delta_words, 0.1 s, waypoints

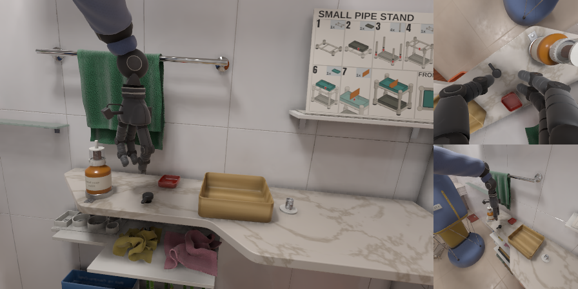R -216 223 627, 1 100 0, -73 0 68, 46, tips 0 -35 177, 15 34 178, -15 34 178. Camera 345, 2 25 97, 100 -7 0

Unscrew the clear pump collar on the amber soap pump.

R left 49 up 44 away 9 cw 34 open 1t500500499i500501500m500500500
